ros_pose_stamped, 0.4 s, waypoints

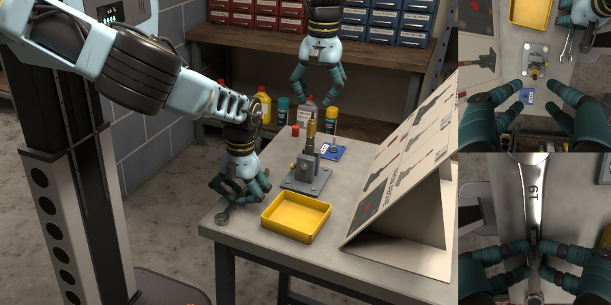R 367 12 -4, 0 0 -100, 100 -3 0, 9, tips 19 -13 108, 19 12 108, -19 12 108, -19 -13 108. L 475 167 205, 0 0 -100, -100 -8 0, 32, tips 19 24 131, 19 -24 131, -19 -24 131, -19 24 131. Base. Camera 682 -688 575, -38 77 -51, 90 43 -1
right_pose: {position: {x: 0.3668, y: 0.0122, z: -0.0042}, orientation: {x: -0.719, y: -0.696, z: -0.001, w: 0.000}}
right_gripper: {position: 0.0094}
right_thumb: {thumb_x: 0.0186, thumb_y: -0.0135, thumb_z: 0.1076}
right_index: {index_x: 0.0186, index_y: 0.0122, index_z: 0.1076}
right_middle: {middle_x: -0.0186, middle_y: 0.0117, middle_z: 0.1075}
right_ring: {ring_x: -0.0186, ring_y: -0.0133, ring_z: 0.1077}
left_pose: {position: {x: 0.4749, y: 0.1675, z: 0.2051}, orientation: {x: 0.736, y: -0.677, z: -0.001, w: 0.002}}
left_gripper: {position: 0.0323}
left_thumb: {thumb_x: 0.0189, thumb_y: 0.0242, thumb_z: 0.1312}
left_index: {index_x: 0.0186, index_y: -0.0243, index_z: 0.1312}
left_middle: {middle_x: -0.0186, middle_y: -0.0242, middle_z: 0.1311}
left_ring: {ring_x: -0.0186, ring_y: 0.0241, ring_z: 0.1309}
base: {forward: 0.0000, left: 0.0000, turn_left: 0.000}

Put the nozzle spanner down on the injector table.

right_pose: {position: {x: 0.3667, y: 0.0120, z: -0.0052}, orientation: {x: -0.720, y: -0.694, z: -0.003, w: 0.002}}
right_gripper: {position: 0.0000}
right_thumb: {thumb_x: 0.0186, thumb_y: -0.0105, thumb_z: 0.1066}
right_index: {index_x: 0.0186, index_y: 0.0082, index_z: 0.1046}
right_middle: {middle_x: -0.0186, middle_y: 0.0077, middle_z: 0.1055}
right_ring: {ring_x: -0.0186, ring_y: -0.0093, ring_z: 0.1057}
left_pose: {position: {x: 0.4749, y: 0.1675, z: 0.1851}, orientation: {x: 0.737, y: -0.676, z: 0.001, w: 0.002}}
left_gripper: {position: 0.0321}
left_thumb: {thumb_x: 0.0189, thumb_y: 0.0241, thumb_z: 0.1312}
left_index: {index_x: 0.0186, index_y: -0.0241, index_z: 0.1312}
left_middle: {middle_x: -0.0186, middle_y: -0.0239, middle_z: 0.1311}
left_ring: {ring_x: -0.0186, ring_y: 0.0244, ring_z: 0.1309}
base: {forward: 0.0001, left: -0.0001, turn_left: 0.000}
